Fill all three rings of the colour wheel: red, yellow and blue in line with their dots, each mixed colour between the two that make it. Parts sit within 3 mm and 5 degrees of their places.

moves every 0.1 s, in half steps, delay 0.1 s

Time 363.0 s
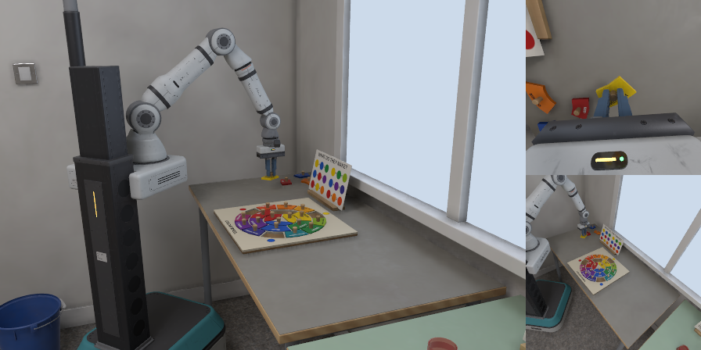C515 R507626717500600501405500468013e460490700

R551500377498588500500
R549500376498590500500
R549500374498588500500
R551500375498588500500
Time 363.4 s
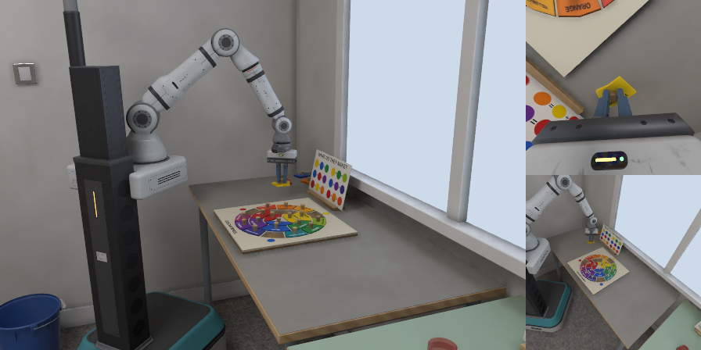C515 R518626691500600500405500532013e465491684

R551500377500588500500
R551500377500590500500
R551500377498590500500
R551500377498588500500
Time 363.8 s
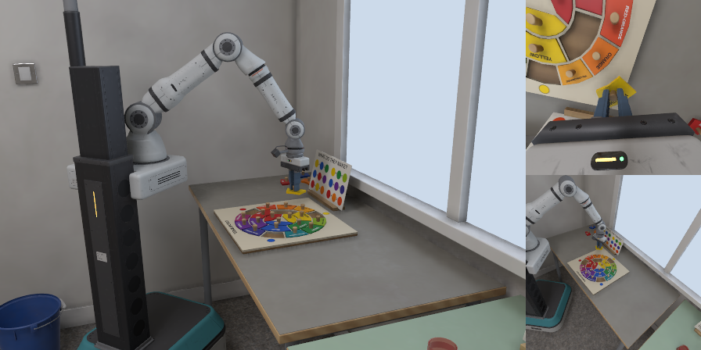C515 R529625665500600501445499583013e470495668

R550502379498584500500
R548506382498578500500
R538512403498562500500
R528518430498542500500
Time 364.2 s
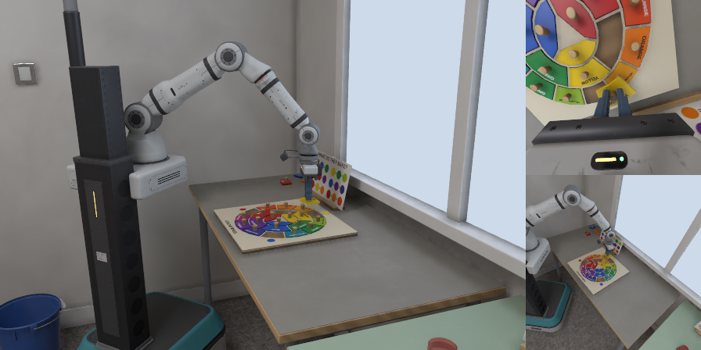C515 R539626639500600500501500600013e474503654

R517522460498522500500
R509522481
R503518494
R500510498500500498500
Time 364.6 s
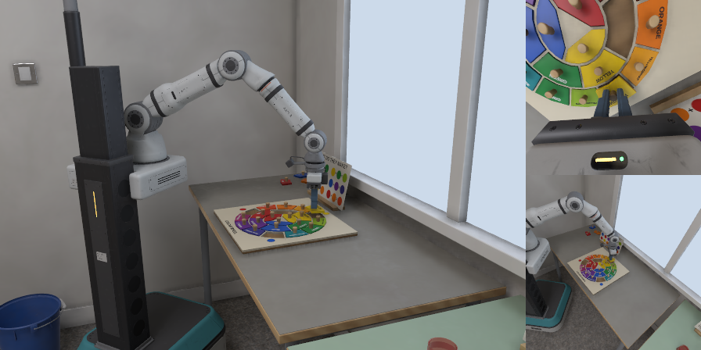C515 R542631632500600500515500599013e476510648

R500506500
hold
R500500502
hold
hold
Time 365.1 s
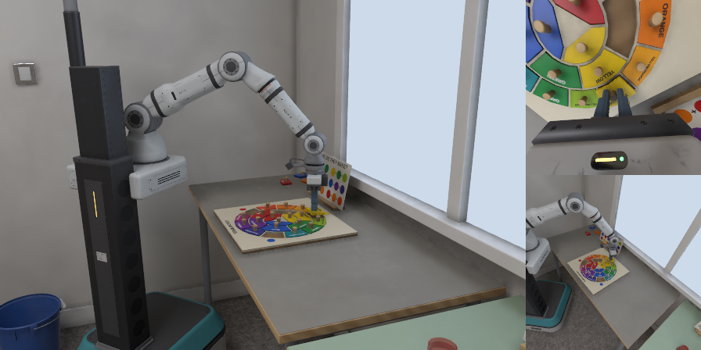C515 R543632632500600500515500599013e477511647

hold
R500504500
R502510502
R502512502500498500500
R502510500
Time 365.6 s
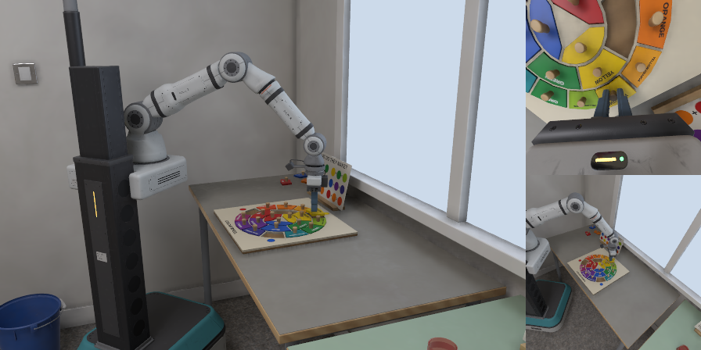C515 R543633632500600500515500599013e477511647

R502508500
R500508500
R500508500
R500508500
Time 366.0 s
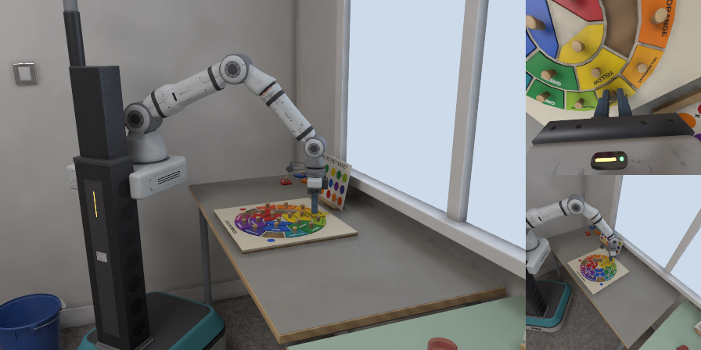C515 R543635632501600500514500599013e478513647

hold
hold
hold
R500500500500500500517
hold
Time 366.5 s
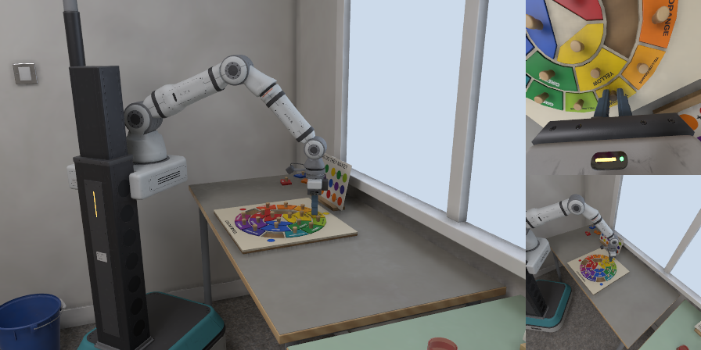C515 R543636632500600500514500599013e478514647

hold
hold
hold
hold
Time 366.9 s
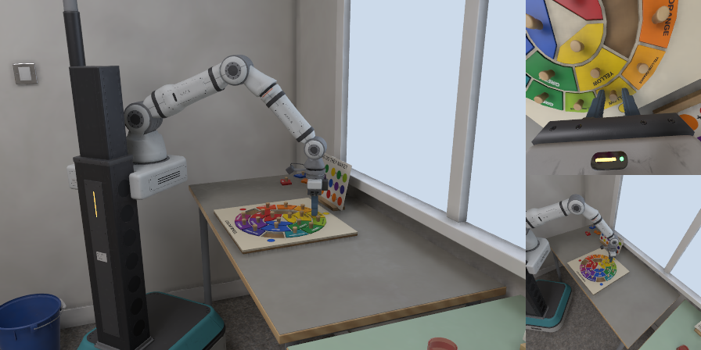C515 R543636632500600500514500599030e478514647

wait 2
R498484500
R498468502
R499458506
R497458518
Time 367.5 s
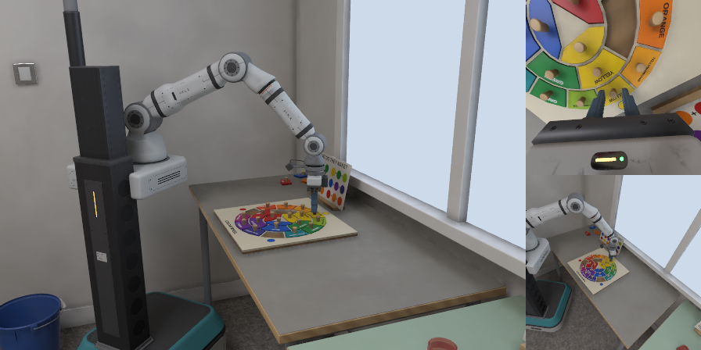C515 R543632632501600500514500599030e477511648

R486468550500494502500
R474480585500488500500
R465490612500482500500
R462498623500478500500
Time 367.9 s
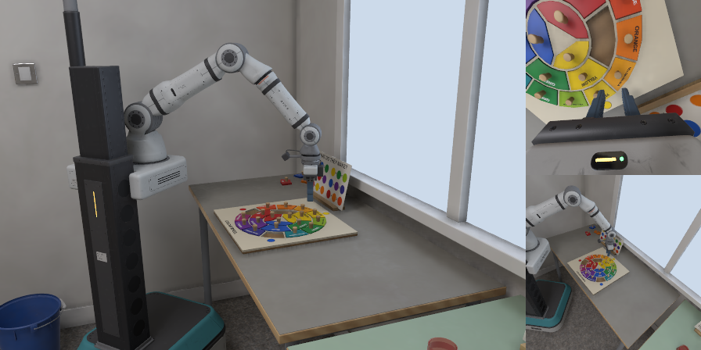C515 R539626645501600500509500600030e474504654

R463502630502476500500
R465502630502476500500
R466502630500474502500
R470502631500474500500
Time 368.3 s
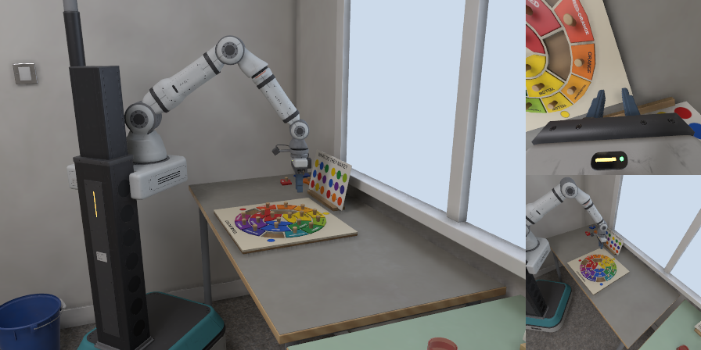C515 R531626672501600500491500600030e472497669

R474504632502474500500
R478502632502474500500
R484502633500476500500
R488502634500476500500
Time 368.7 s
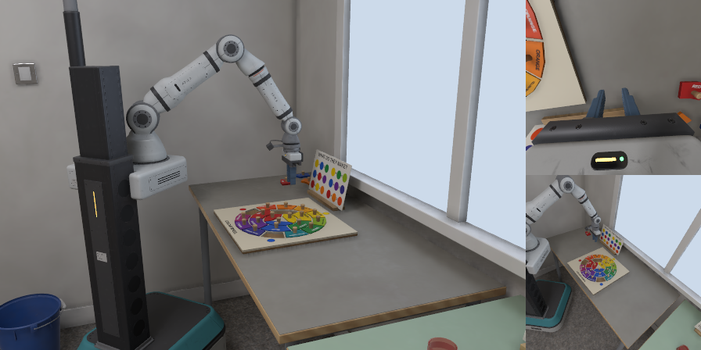C515 R525627700500600500472500596030e469496685

R492504634502474500500
R492504633502476500500
R494504625500480500500
R494504612500484500500
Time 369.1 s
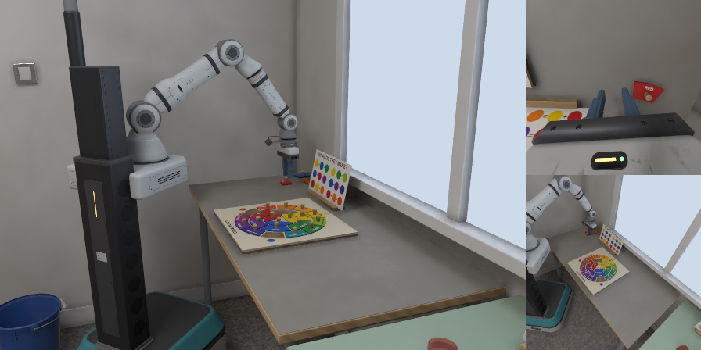C515 R523628729500600500456500590030e467500702

R496504585502490500500
R499506557
R501506531
R499506518
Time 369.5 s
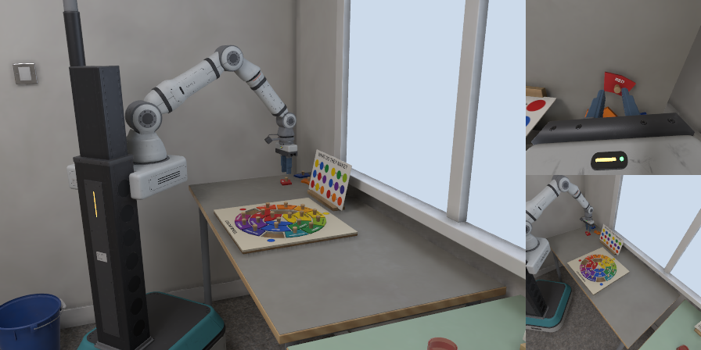C515 R522629745500600500450500587030e466505712

R499504508500500500500
hold
hold
hold
R500510500
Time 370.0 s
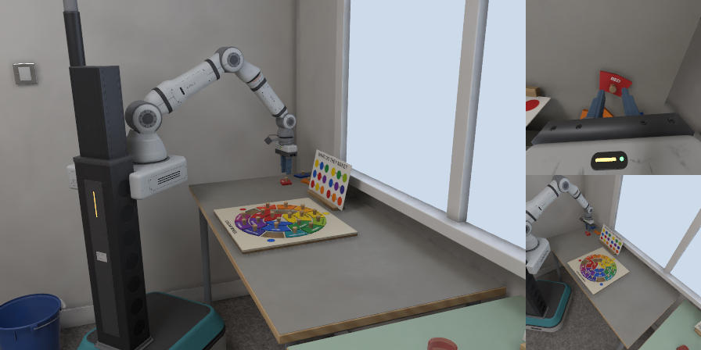C515 R522630747500600500450500587030e466506713

R502522500
R502532502
R502536500
R500532500
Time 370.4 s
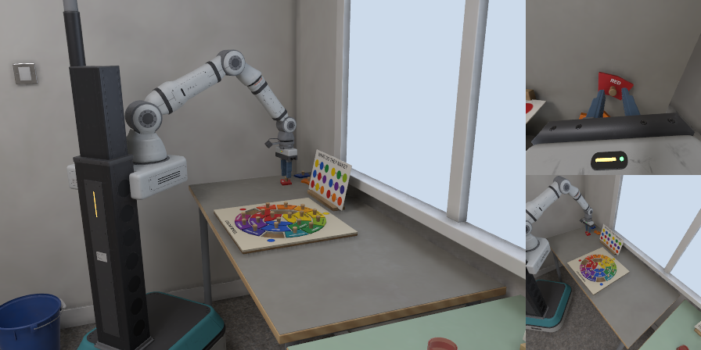C515 R522635747500600500450500587030e467509714

R500522500
hold
R500502500
R500500500500500500470
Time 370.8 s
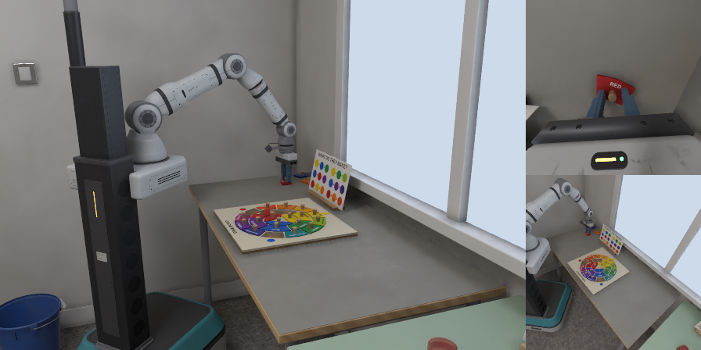C515 R523639747500600500450500587030e468512715

hold
hold
hold
hold
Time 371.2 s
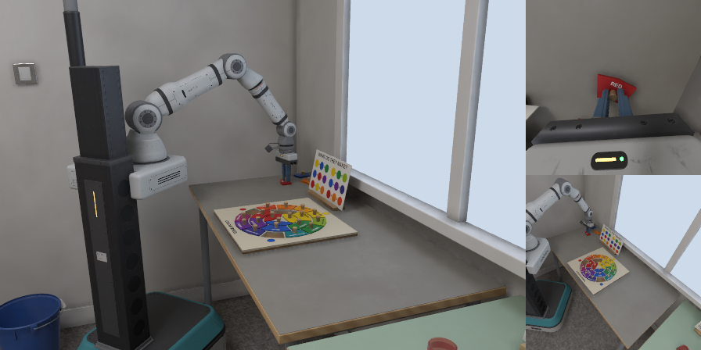C515 R523639747500600500450500587014e468513715

hold
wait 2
R498480498
R497460491
R489442468
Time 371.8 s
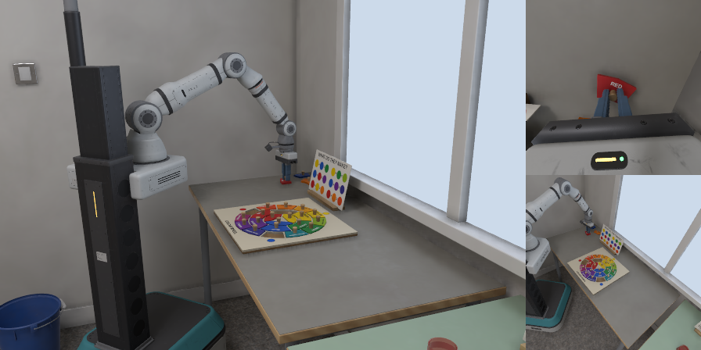C515 R522636747500600500450500587013e468512715

R480440438500502500500
R471454406500510500500
R462476386500516500500
R457492377500524502500
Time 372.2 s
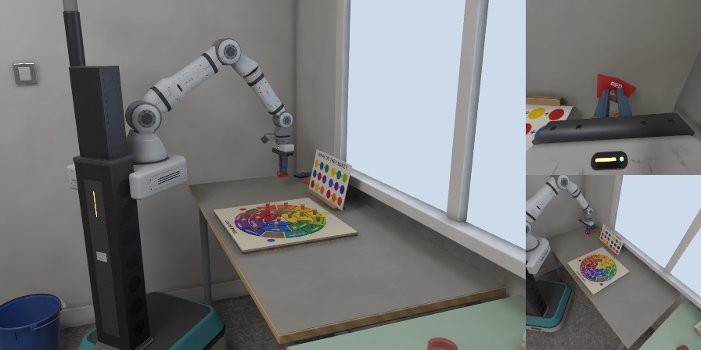C515 R518626732501600500454500589013e464499707

R457498377500530502500
R459500378498534500500
R459500378498534500500
R459498378500534500500
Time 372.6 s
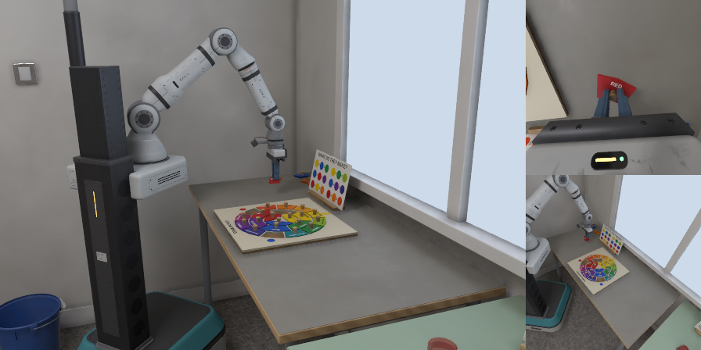C515 R509626706501600500475500597013e462490693

R459498378500534502500
R458500375498534502500
R460500376498534500500
R457500377500534500500
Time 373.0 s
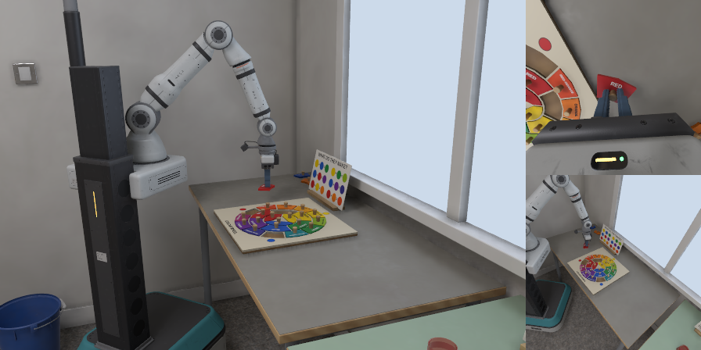C515 R500626679500600500500500600013e461484677

R459500378500532500500
R459504380498528502500
R462512386498522502500
R470522410498514500500
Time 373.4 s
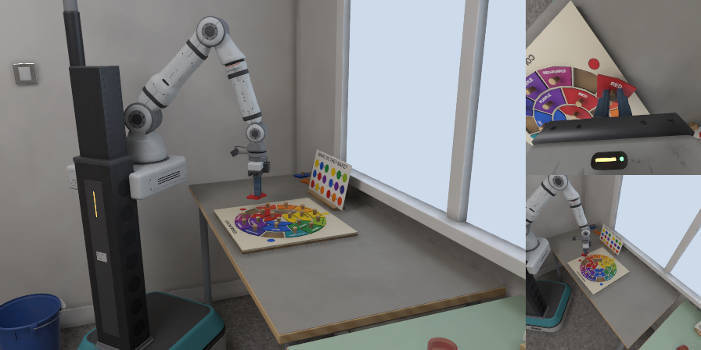C515 R492626653500600501522499597013e458482660

R480530438
R491530468
R498526488500500500500
R500518498
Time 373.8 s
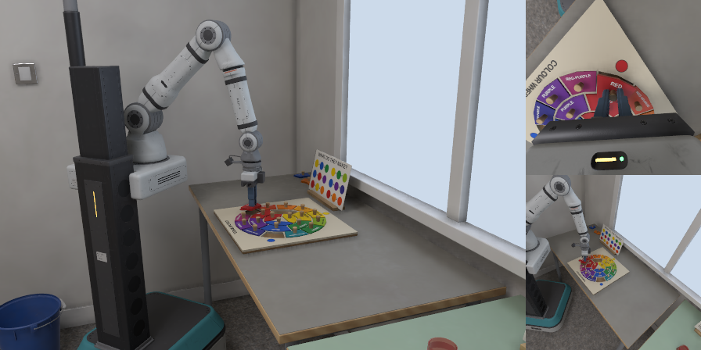C515 R488632642500600500526500596013e459485650

R500512500
hold
hold
hold
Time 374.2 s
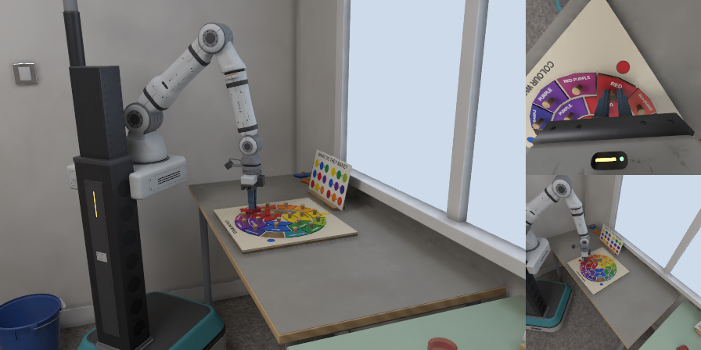C515 R488634642500600500526500596013e461488649

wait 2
R500502500
R502506500
R502508500500502500500
R500508500
R500506500
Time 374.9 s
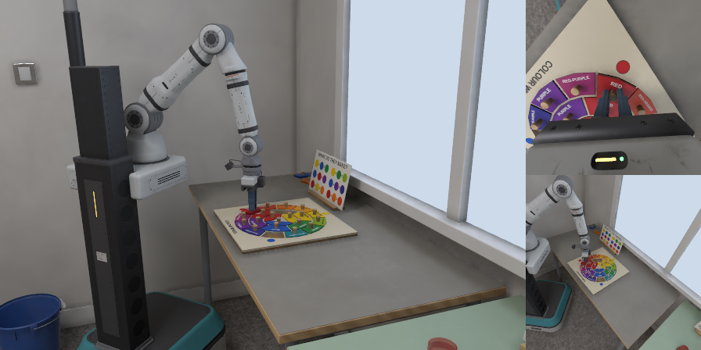C515 R488635642500600500527500596013e462489649

R500508500
hold
hold
hold
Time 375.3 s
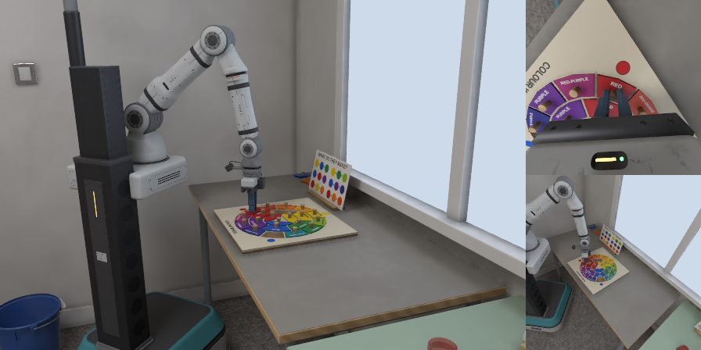C515 R488637642500600500527500596013e463490648

R500500500500500500517
hold
hold
hold
hold
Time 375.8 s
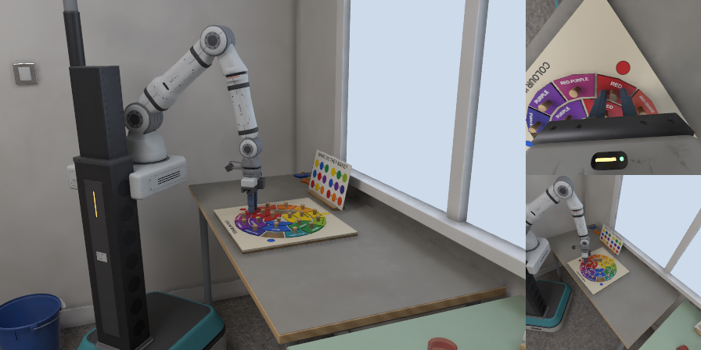C515 R488637642500600500527500596029e463490648

hold
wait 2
R500486500
R500470500
R499462504
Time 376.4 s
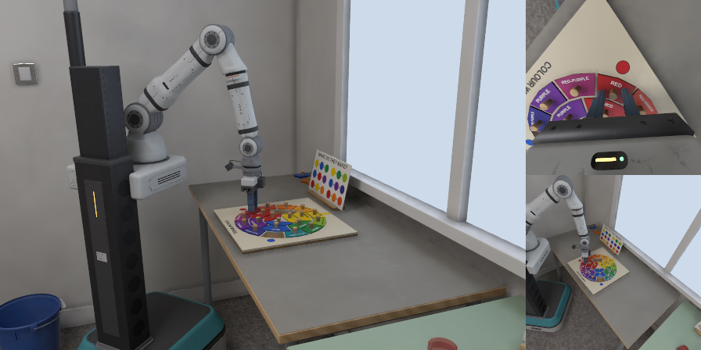C515 R488634642500600500527500596030e461487649

R500462512
R499468540500496500500
R496476572500494502500
R497488603500490502500
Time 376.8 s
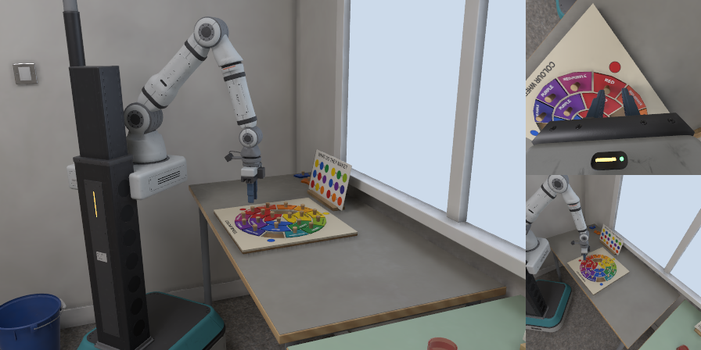C515 R488628648500600500526500597030e457483653

R497496619500486500500
R495500627500484500500
R497500629500484500500
R503502628502484500500
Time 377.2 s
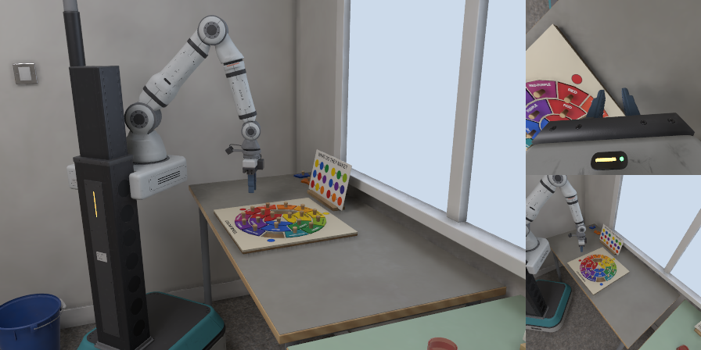C515 R487627673500600499516501599030e457481669

R512502626502484500500
R524502624502482500500
R537502622502482500500
R554504614502484500500
